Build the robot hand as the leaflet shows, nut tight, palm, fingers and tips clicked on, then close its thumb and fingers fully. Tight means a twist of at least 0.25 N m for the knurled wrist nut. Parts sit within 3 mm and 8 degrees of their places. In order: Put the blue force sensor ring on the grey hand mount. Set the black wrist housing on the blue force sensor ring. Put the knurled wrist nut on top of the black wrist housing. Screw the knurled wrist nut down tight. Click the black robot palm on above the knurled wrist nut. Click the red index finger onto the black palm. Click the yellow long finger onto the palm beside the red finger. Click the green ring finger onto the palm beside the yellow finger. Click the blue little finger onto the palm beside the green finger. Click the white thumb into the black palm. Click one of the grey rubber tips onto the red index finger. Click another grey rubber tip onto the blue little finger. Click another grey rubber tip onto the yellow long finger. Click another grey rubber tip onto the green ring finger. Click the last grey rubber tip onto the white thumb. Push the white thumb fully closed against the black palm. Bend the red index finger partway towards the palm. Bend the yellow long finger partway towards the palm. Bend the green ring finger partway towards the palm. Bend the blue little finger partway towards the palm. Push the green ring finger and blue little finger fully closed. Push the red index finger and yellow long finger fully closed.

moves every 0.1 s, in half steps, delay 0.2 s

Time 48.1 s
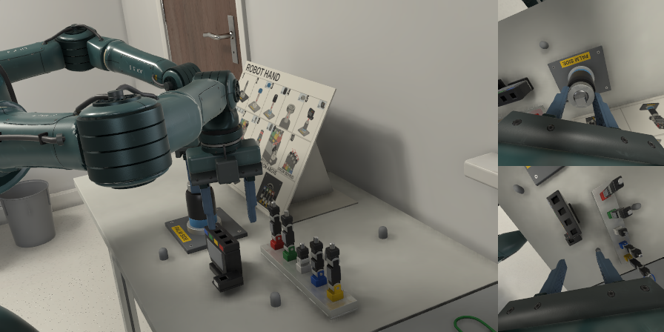C521 R485612465500600500599500517056e467550393 L466621528501600499511501599045e406552573

L497506497500500502500
L500504500500458500500
L500500502500414500500e500488498
L500498500500394500500
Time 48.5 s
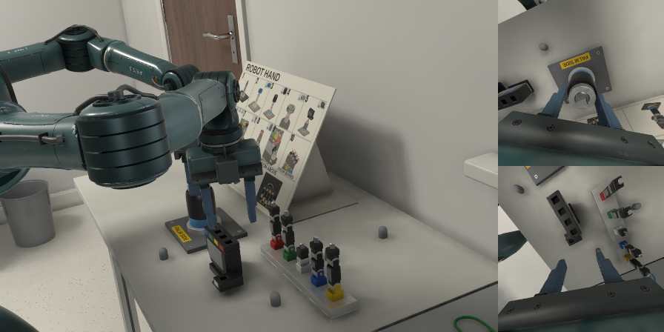C521 R485612465500600500599500517056e467550393 L465622527500600500513500599053e406552572

L500498500500390500500
L500500500500388500500
L500500500500390500500
L500500500500390500500
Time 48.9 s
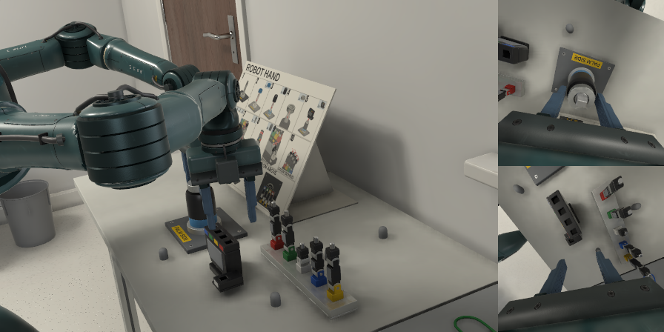C521 R485612465500600500599500517056e467550393 L465622527500600500443500582055e406550572

L500500500500390498500e501486496
L500500500500388498500
L500500500498390500500
L500500500498390500500
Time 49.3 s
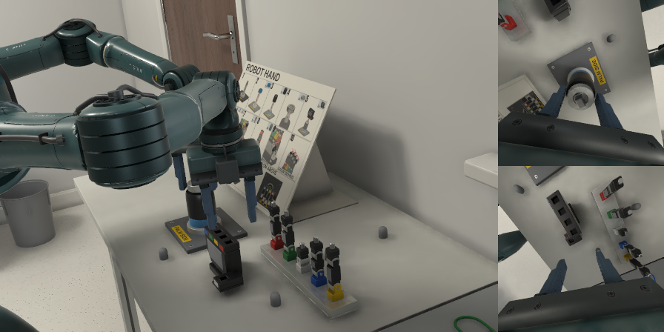C521 R485612465500600500599500517056e467550393 L466622527500600500401500514055e407548571

L500500500500388500500e500480492
L500500500500388500500
L500500500500390500500
L500500500500390500500
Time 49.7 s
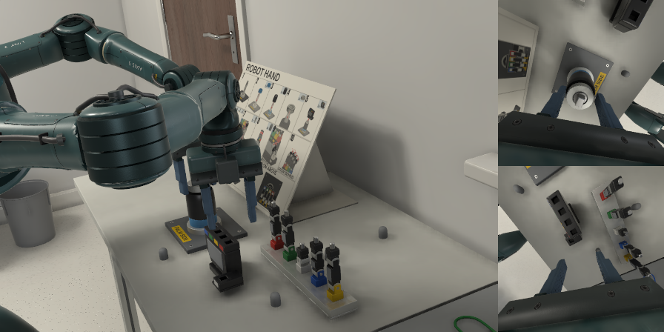C521 R485612465500600500599500517056e467550393 L466622527500600500417500444055e407545570

L500498500500390500500
L500500500500390500500
L500500500500388500500
L500500500500388500500
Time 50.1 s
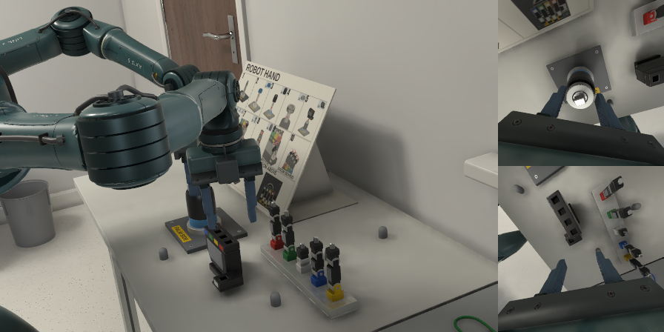C521 R485612465500600500599500517056e467550393 L465622527500600500496500400055e407542568

L500500500500390500500e501478485
L500500500500390500500
L500500500500388500500
L500500500500388500500
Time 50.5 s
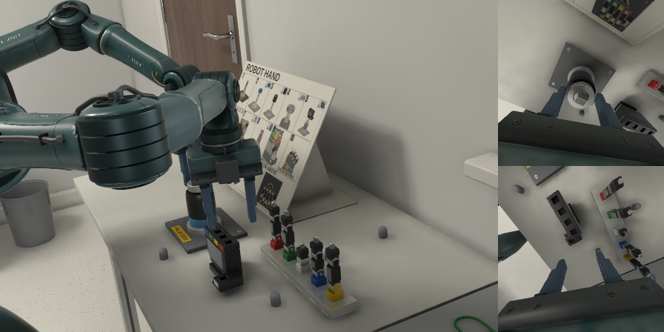C521 R485612465500600500599500517056e467550393 L466622527500600500571500430055e407538566

L500500500500390500494
L500498500500390498500
L500500500500398500482
L500500500500432500500
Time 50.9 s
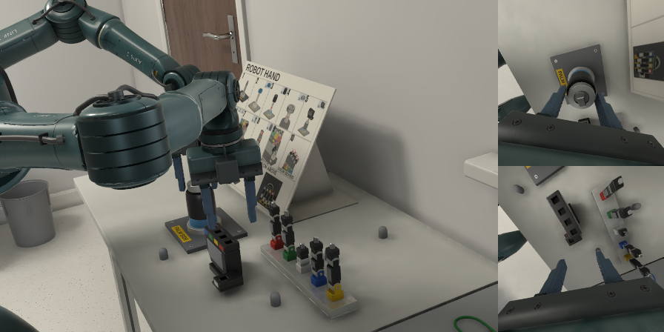C521 R485612465500600500599500517056e467550393 L466622527500600500600500496055e407534562

L498500500500478500500
L498500498500538500500
R500500500 L498500498500588500500
L498502500500608502500
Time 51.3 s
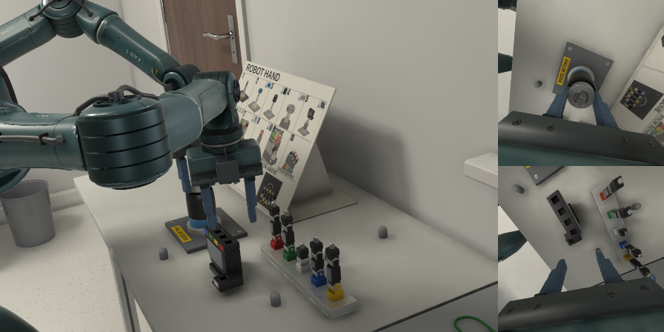C521 R486612465500600500599500517056e467550393 L466622527500600500585500553044e407531560

L498502500500612502500
L498502500500612500500
L498502500500612500500
L500502500502612500500e502516508
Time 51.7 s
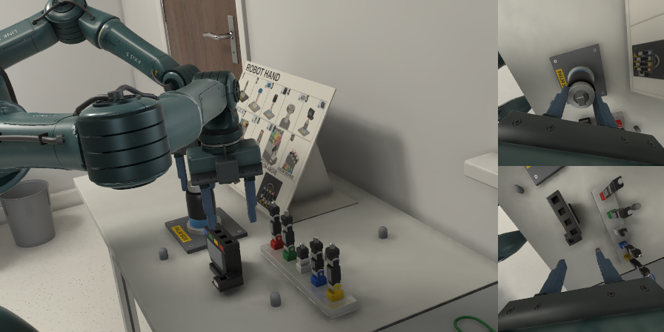C521 R485612465500600500599500517056e467550393 L466622527500600500600500494044e407535564

L500502500502612500500
L500502500502610500500
L500502500502610500500
L502502498502612500500
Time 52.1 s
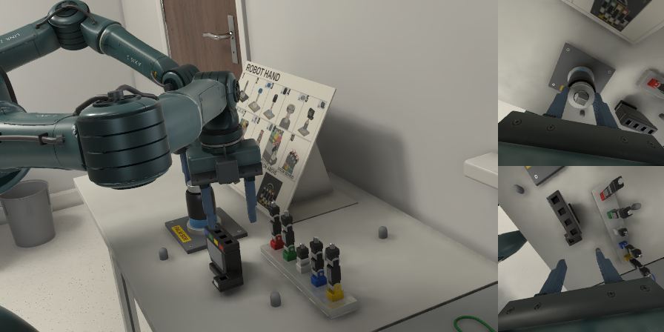C521 R485612465500600500599500517056e467550393 L465622528500600500562499422044e407539567

L502502498502612500500
L502502498502612500500
L502502498502612500500
L501502496502612500500e500510502
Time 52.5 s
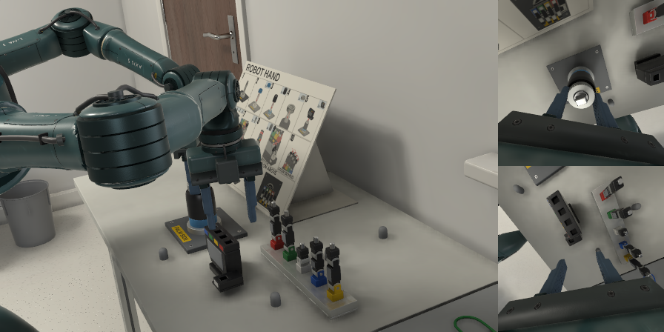C521 R485612465500600500599500517056e467550393 L465622528500600499474499403044e407543569

L501502496502610500500
L501502496500610500500
L499502496500612500500
L499502494500612500500
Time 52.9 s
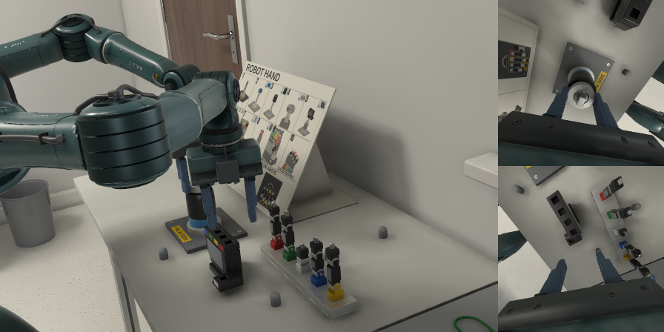C521 R486612465500600500599500517056e467550393 L466622528500600500411500454044e407546570

L499502494500612500500
L499502494500612500500e498506502
L499502494500612500500
L497502495500612500500
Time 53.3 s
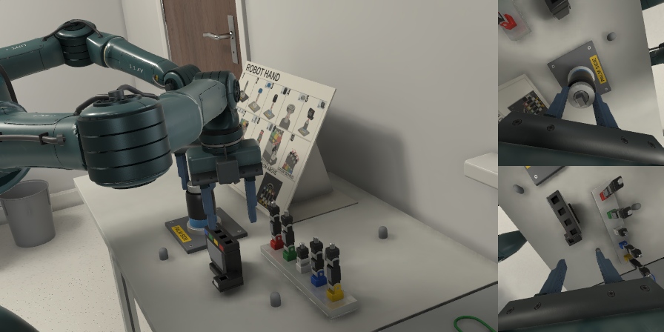C521 R486612465500600500599500517056e467550393 L466622528500600500406500535044e407549571

L497502495500610500500
L497502497500612502500
L497502497500604502500
L497502497500564502500
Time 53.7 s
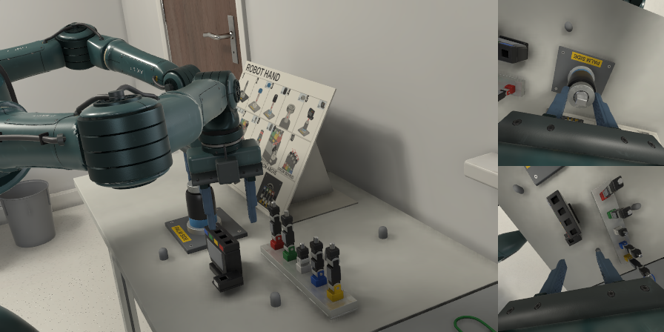C521 R486612465500600500599500517056e467550393 L466622528500600500463500593044e406551572

L495502497500524502500
hold
hold
L495502497500504502511
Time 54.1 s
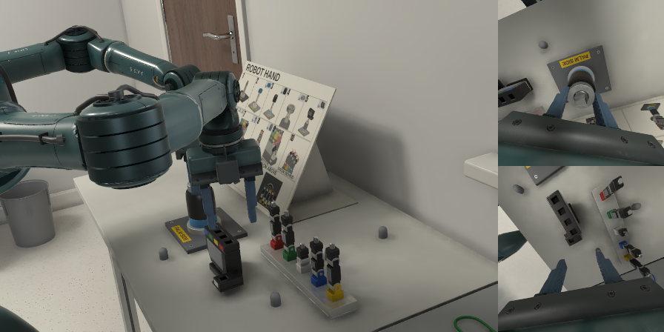C521 R486612465500600500599500517056e467550393 L466622528500600500512500599044e406552572

L495502497500498502500
L500500500500458500500
L502498500500414500500e501486496
L500498500500392500500
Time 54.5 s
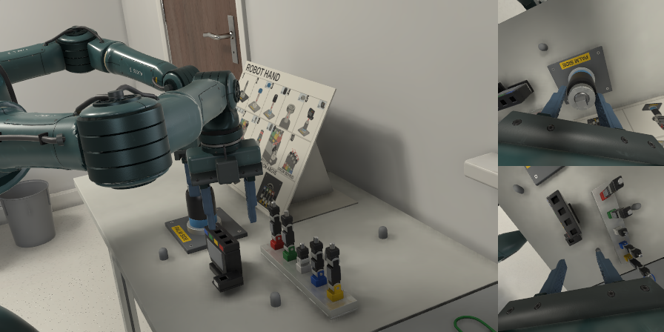C521 R485612465500600500599500517056e467550393 L465622527500600500512500599055e406553572

L500500500500388500500
L500502502500390500500
L500500500500388500500
L500498500500388500500
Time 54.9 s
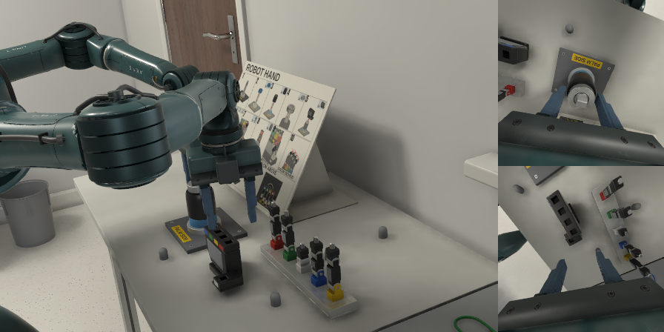C521 R485612465500600500599500517056e467550393 L465622527500600500452500588055e406550572

L500500500500390500500
L500500500500390500500e499486496
L500500500500388498500
L500500500500388498500
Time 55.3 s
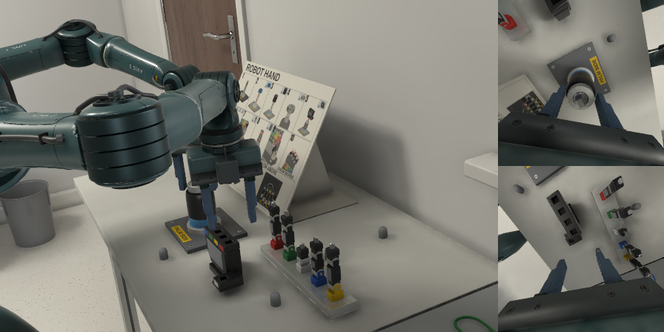C521 R485612465500600500599500517056e467550393 L466622527500600500401500514055e407549571

L500500500500390500500
L500500500498390500500e502482491
L500500500500388500500
L500500498500390500500
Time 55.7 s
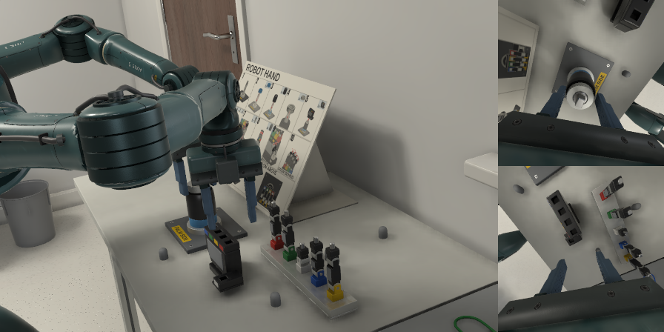C521 R485612465500600500599500517056e467550393 L466622528500600500423500436055e407546570

L500500500500390498500
L500500502500390500500
L500498500498388500500
L500498500500388500500
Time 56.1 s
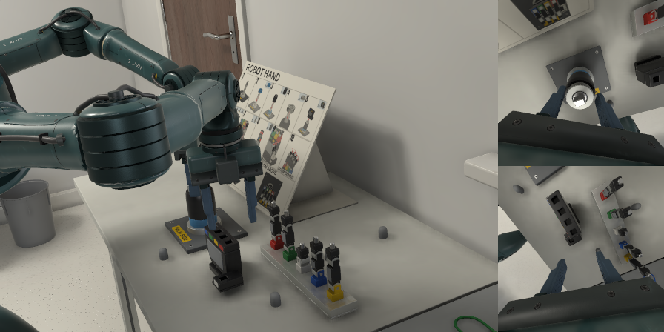C521 R486612465500600500599500517056e467550393 L466622527500600500496500400055e407542568

L500500498500390500500
L500500500500390500500e503478483
L500500500500390500500
L500500500500388500500
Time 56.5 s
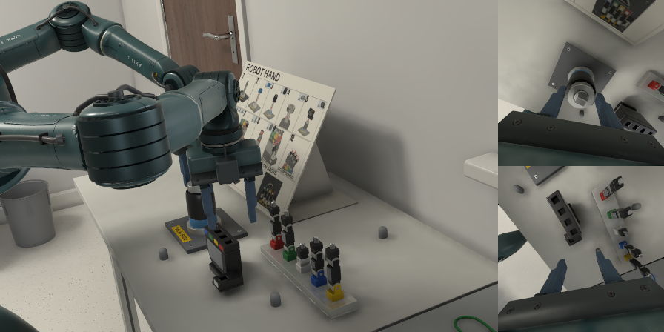C521 R485612465500600500599500517056e467550393 L466622527500600500572500430055e407539566

L500500500500390500494
L500500500500390500500
L500500500500396500483
L500500500500432500500
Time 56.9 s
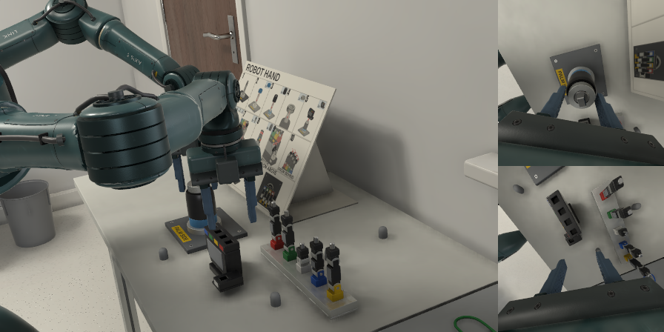C521 R485612465500600500599500517056e467550393 L466622527500600500600500506051e407534563

L498500500500478500500
L498500500500538500500
L498500498500588500500
L498500500500608500500
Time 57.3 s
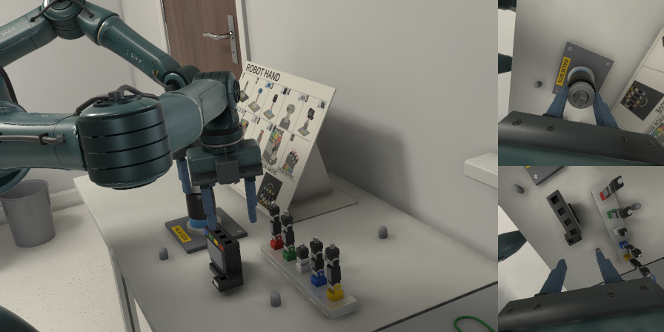C521 R486612465500600500599500517056e467550393 L466622527500600500585500553044e408532560

L498500500500612500500
L498500500500612500500
L500500500500610500500
L500500500500612500500
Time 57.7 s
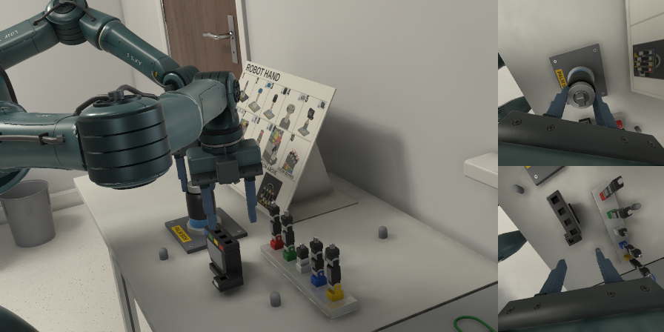C521 R486612465500600500599500517056e467550393 L466622527500600500599500483044e407536564

L500500500500610500500
L500500500502610500500
L502500500502610500500e501510504
L502500498502612500500
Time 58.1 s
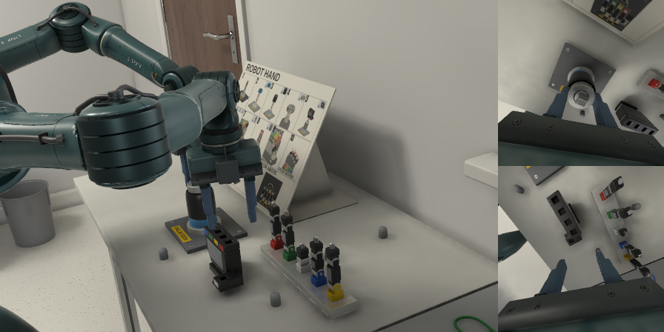C521 R485612465500600500599500517056e467550393 L465622528500600500554500416044e407541568

L502500498502612500500
L502500498502612500500
L502500498502612500500
L501500496502612500500
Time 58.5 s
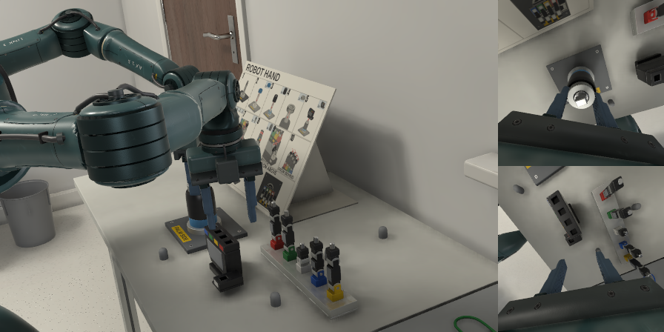C521 R485612465500600500599500517056e467550393 L465622528500600499485499401044e407544569

L501500496502610500500
L501500496502612498500
L501500494502612498500
L499500494500612498500
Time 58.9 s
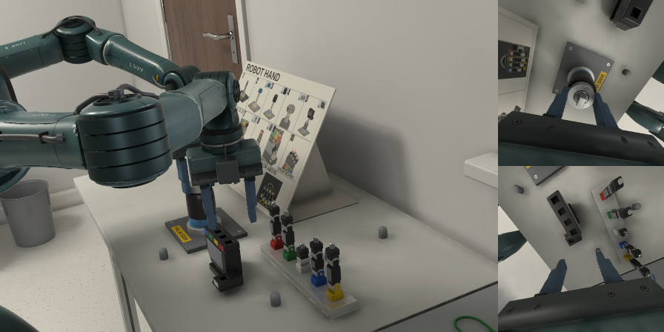C521 R486612465500600500599500517056e467550393 L466622528499600500411499454044e407547571

L499500494500612498500e502504500
L499500494500612498500
L499500494500612500500
L497500495500610500500
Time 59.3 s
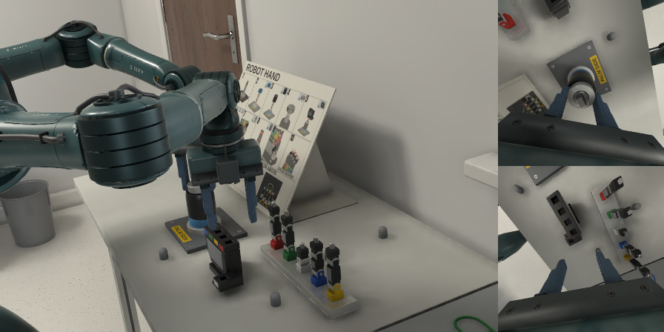C521 R486612465500600500599500517056e467550393 L466622528500600500406499535044e407549571

L497500495500612500500
L497500495500612500500
L495500497500604500500
L495500497500566500500
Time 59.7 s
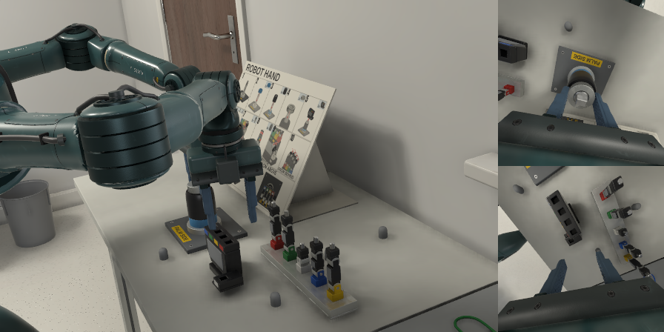C521 R486612465500600500599500517056e467550393 L466622528500600500463500593044e407552572

L495500497500524500500
hold
hold
L495500497500502500511
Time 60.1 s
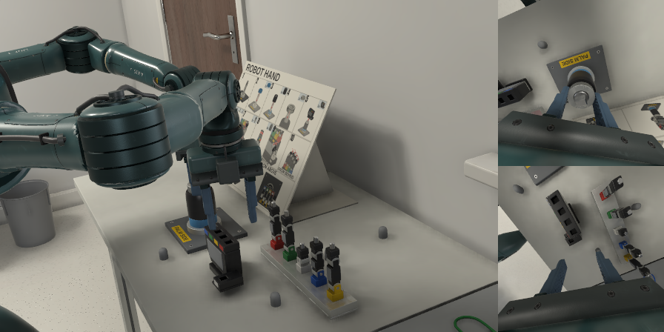C521 R486612465500600500599500517056e467550393 L466622528500600500512500599044e406553572

L495500497500498500500
L498500498500458500500
L500500502500414500500e500488498
L502500500500394500500
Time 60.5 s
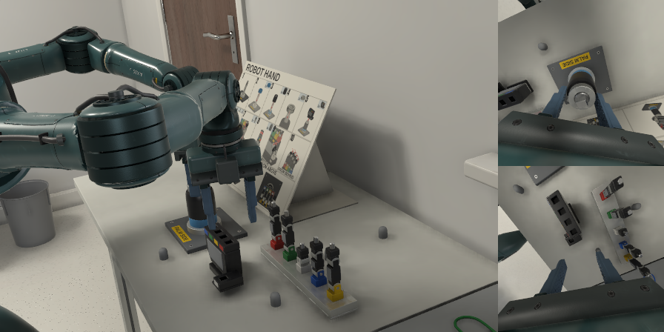C521 R485612465500600500599500517056e467550393 L465622527500600500512500599055e406553572

L500500498500390500500
L500500500498388500500
L500500500498390500500
L500500502500390500500e501486496
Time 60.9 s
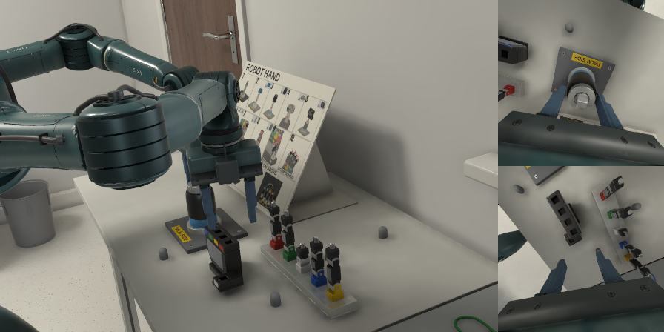C521 R485612465500600500599500517056e467550393 L466622527500600500452500588055e407551572

L500500500500388500500
L500500500500388500500
L500500500500390498500
L500500500500390498500
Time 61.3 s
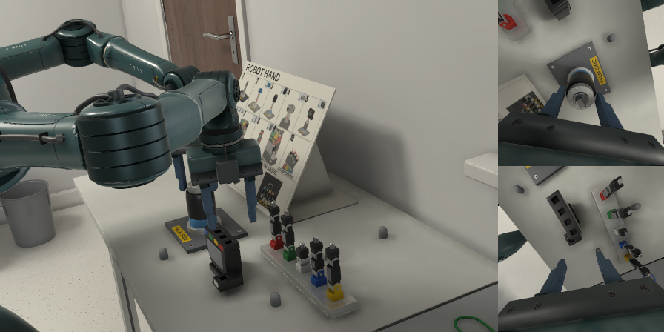C521 R485612465500600500599500517056e467550393 L466622527500600500401500513055e407549571

L500500500500390500500
L500500500500388500500e502484491
L500500500500390500500
L500500498500390500500
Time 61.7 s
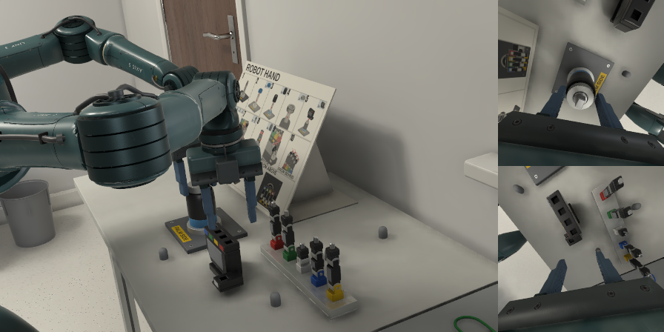C521 R485612465500600500599500517056e467550393 L466622528500600500424500436055e407547570

L500500500498388500500
L500500500500390498500
L500500500500390500500e500480490
L500500500500390500500
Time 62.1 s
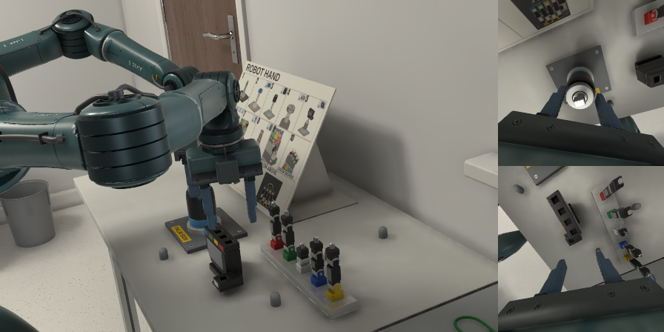C521 R485612465500600500599500517056e467550393 L466622527500600500496500400055e407544569

L500500502500390500500
L500500500500390500500
L500498500500388500500
L500500500500388500500e501476484
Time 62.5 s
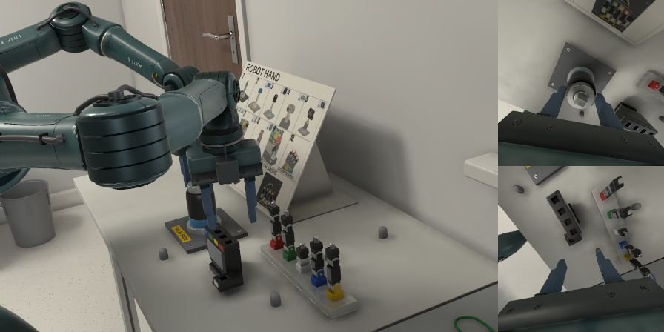C521 R486612465500600500599500517056e467550393 L466622528500600500571500430055e407540567

L500500498500390500494
L500500500500390500500
L500500500500396500479
L500500500500432498500
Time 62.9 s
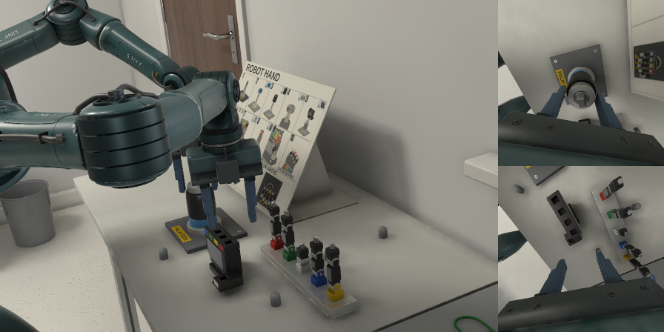C521 R485612465500600500599500517056e467550393 L466622527500600500600500506055e407535563

L498500498500478500490
L498500498500538500500
L498500498500588500500
L498500498500610500500
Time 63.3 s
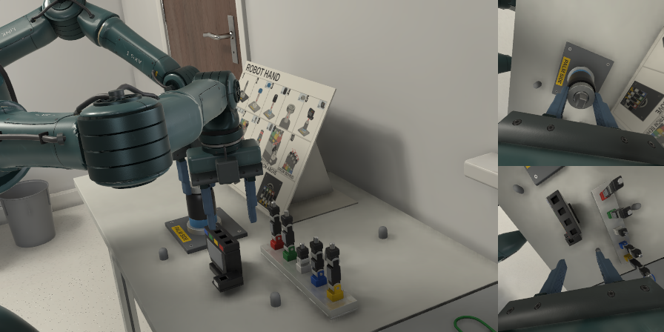C521 R486612465500600500599500517056e467550393 L466622528500600500585500553044e408532561

L498500498500614500500
L498500498500614500500
L500500498500614502500
L500500498500612502500
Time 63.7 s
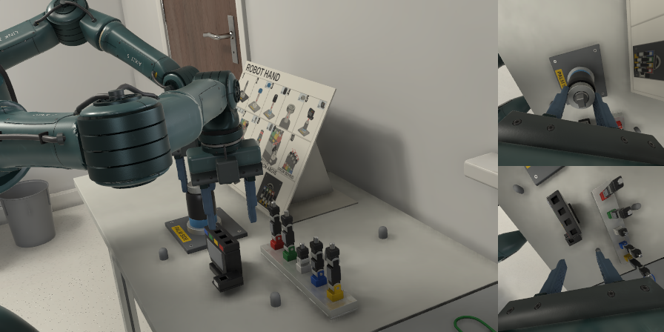C521 R486612465500600500599500517056e467550393 L466622528500600500599500485044e407536565

L500500498500612500500
L500500498500614500500
L500500498500614500500
L500500498500612500500e501512504
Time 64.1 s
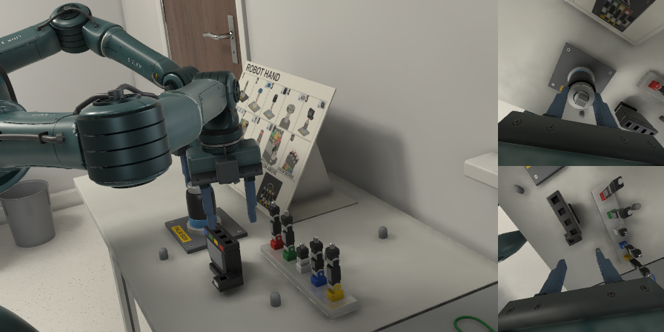C521 R485612465500600500599500517056e467550393 L465622528500600500555500417044e407541568

L502500498500614500500
L502500498500612500500
L502500498500614500500
L501500496500614500500
